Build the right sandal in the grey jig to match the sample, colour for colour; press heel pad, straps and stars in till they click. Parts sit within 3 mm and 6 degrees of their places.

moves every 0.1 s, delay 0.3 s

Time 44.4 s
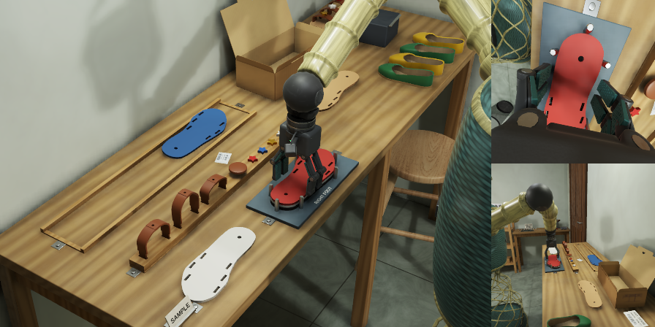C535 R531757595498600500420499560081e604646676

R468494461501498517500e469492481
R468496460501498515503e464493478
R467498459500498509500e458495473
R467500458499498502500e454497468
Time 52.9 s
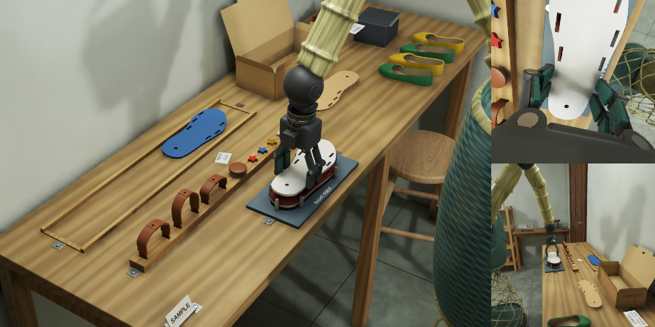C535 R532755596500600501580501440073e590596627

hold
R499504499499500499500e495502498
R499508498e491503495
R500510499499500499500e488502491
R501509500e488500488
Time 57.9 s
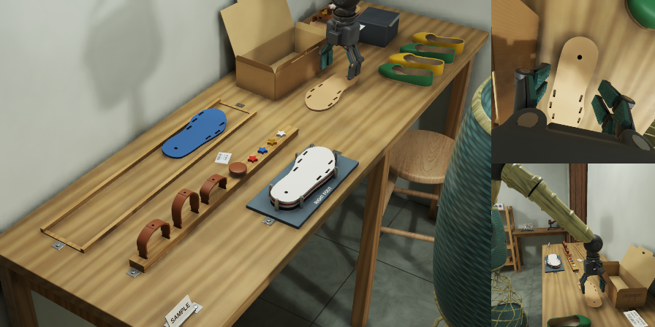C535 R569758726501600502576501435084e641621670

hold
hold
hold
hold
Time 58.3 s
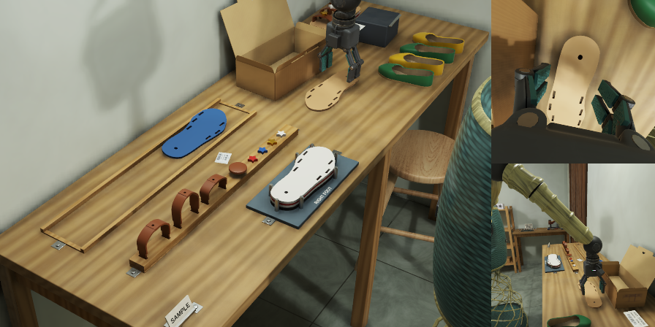C535 R569759726501600503576501435084e641621670

hold
R499507499
R499514499500500499500
R500516499
R500513500
R500509499e501508505
R500505499e503506504
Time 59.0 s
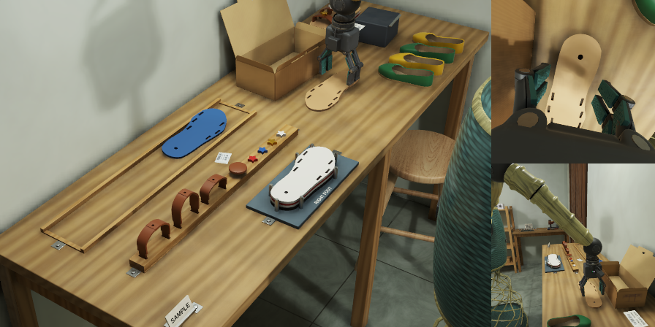C535 R569763725502600502576500435084e638623672

Re501503502
R500500500
R499499499500500500496
hold
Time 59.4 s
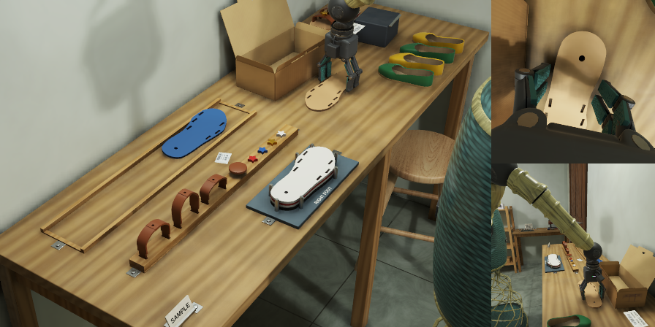C535 R569767725502600502576500435084e638625673

hold
R500500500500500500497
hold
hold
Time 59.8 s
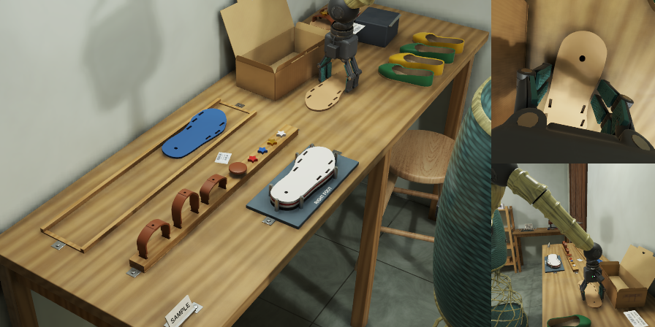C535 R569767725502600502576500435080e638625673

R500499499500500500496
hold
R500499499500500500490
hold
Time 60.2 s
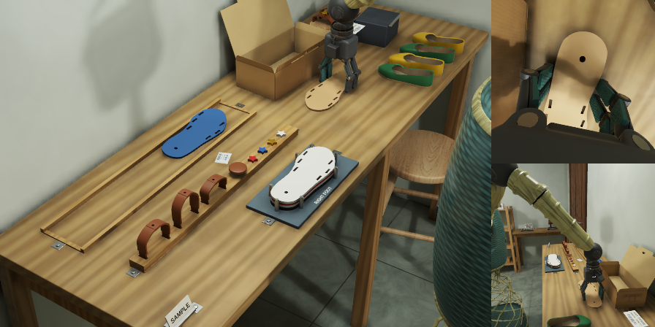C535 R569767726502600502576500435075e638625673

hold
hold
hold
hold
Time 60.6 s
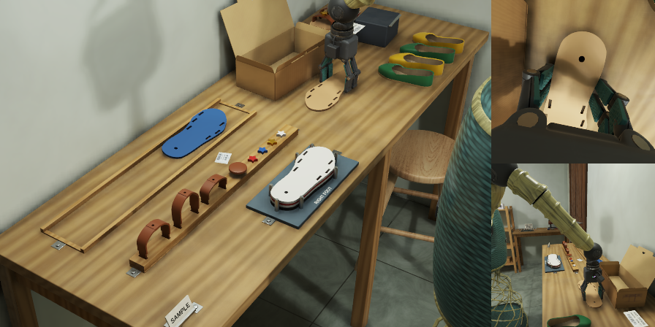C535 R569767725502600502576500435073e638625673

R500491499
R500482498500499500500
R497471490500496500500
R495466481500491500500
R491469469500483499500e513481487
R489478460499476499500
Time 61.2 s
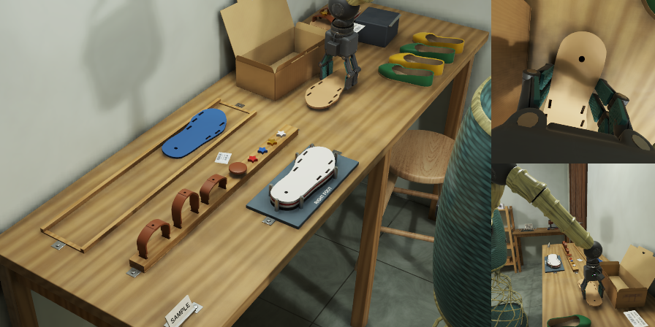C535 R569762725501600502577500436073e640621671

R488488459499472499500
R488493461499471499500e509496498
R489496461499470500500
R490498461499470500500
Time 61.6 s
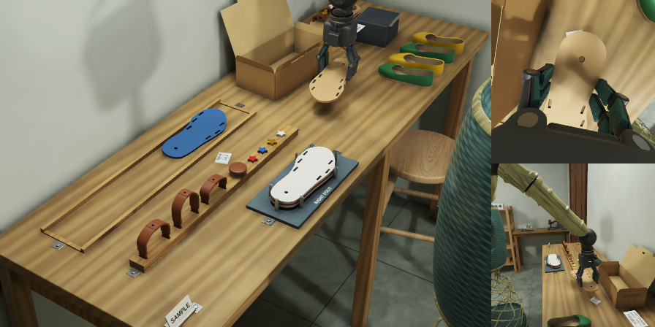C535 R565751711501600503592500461073e644614665

R489500462499471500500e504502502
R488499462499471499500e504504503
R489500462499470499500e502504503
R490500462499470500500e500504503
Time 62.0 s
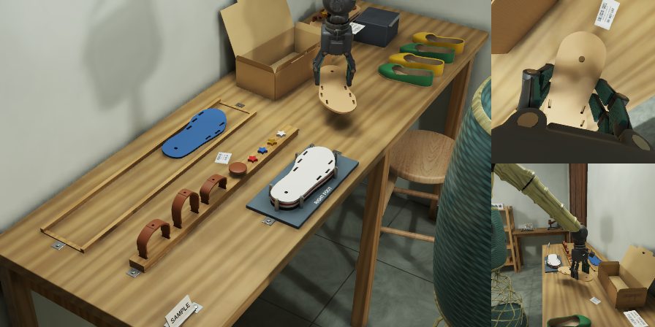C535 R560749695501600503600499505073e647613665

R489500461499471500500e499504503
R489499461499471500500e497504503
R490500462499471499500e495504503
R490500462499471500500e493504503
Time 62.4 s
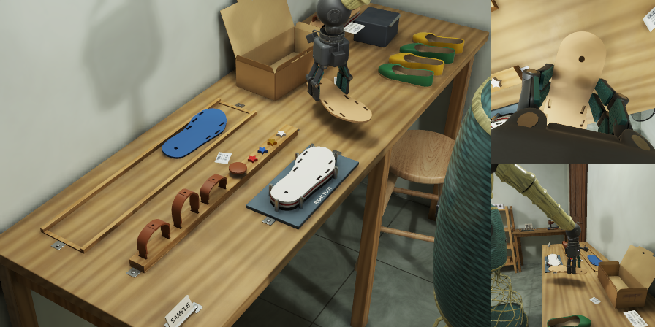C535 R555749678501600502588499548073e646614666

R489500462499471500500e491504503
R489499461499470500500e489504502
R489500461499470500500e487504502
R489500462499471500500e486504502
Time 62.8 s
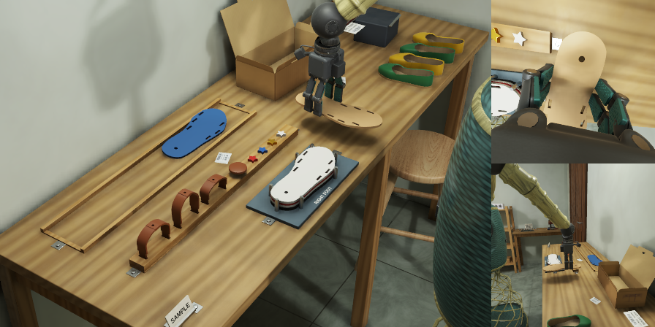C535 R551749662500600502559499581073e643615667

R489499462499471500500e484504501
R489500462499471500500e483503500
R489500461500470500500e481503500
R489500461500470500500
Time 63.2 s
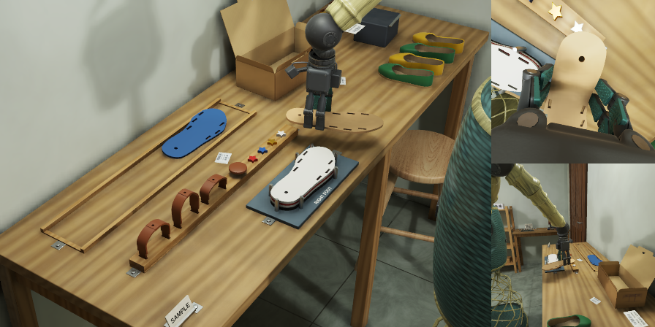C535 R546749645500600501518499598073e636616667

R490500462499471500500
R490500462499471500500
R489499462499471500500e476503497
R488500460499471500500e474504496
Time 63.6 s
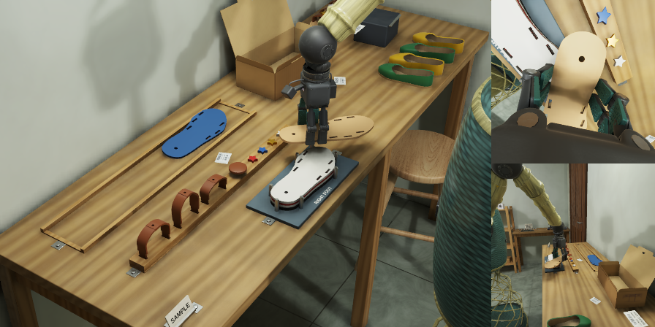C535 R541749629500600501473499596073e626617666

R487501456499473500500e469502491
R487502453499476500500e464500486
R489505458500484500500e464499485
R491507468500492501500
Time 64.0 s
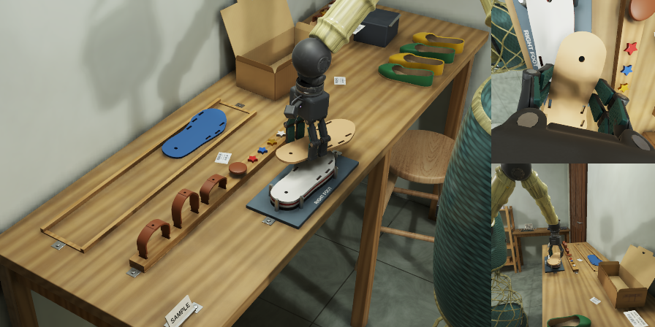C535 R536750612500600501434500575073e613617662

R495510483499497501500
R499511495
R500509501
R500505501
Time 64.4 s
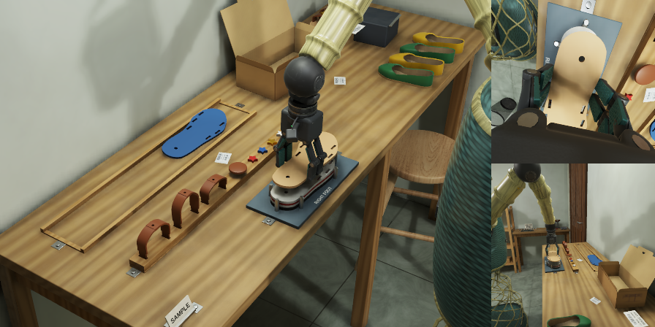C535 R532752596500600501420499560073e600617656

hold
hold
R500500500
hold
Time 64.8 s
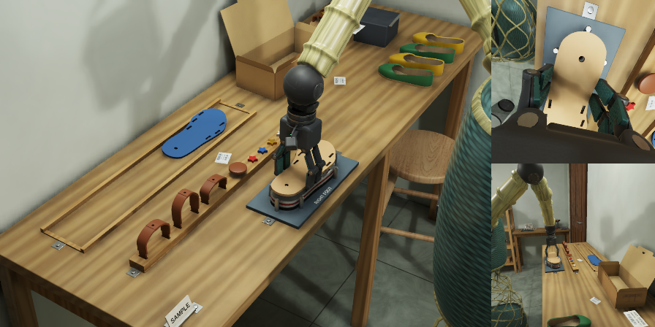C535 R532755596499600500420500560073e599618657

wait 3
R500504500
R499508500
R499508499
R500505499
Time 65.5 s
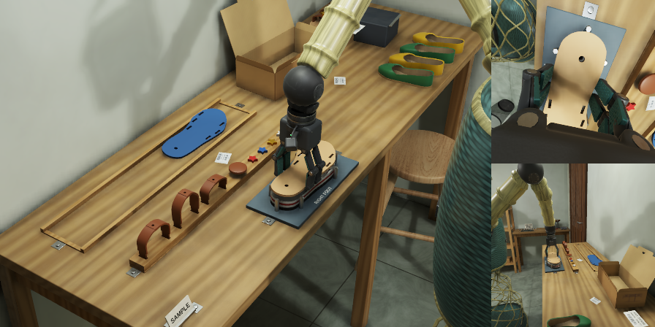C535 R532756596499600500420499560073e598618657

R501502500
hold
hold
hold
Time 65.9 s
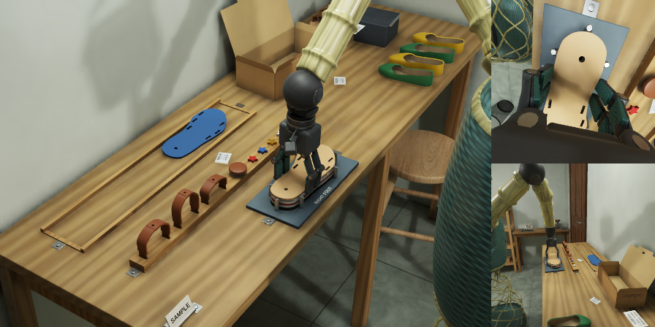C535 R532758596499600500420499560073e596619656

hold
R500500500499500500510
R500500499500500500508
hold
hold
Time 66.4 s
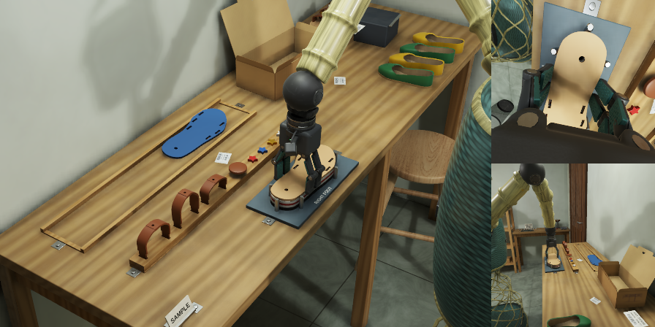C535 R532758596500600500420500560074e596619656

R500500500
hold
hold
hold
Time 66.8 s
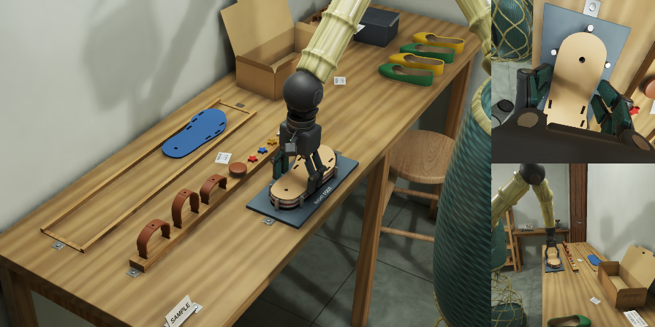C535 R532759596499600500420499560081e596619656

R500493500e507500504
R499484500
R495474502500500503500
R488469504501499506489
R476474509503498510500e514488498
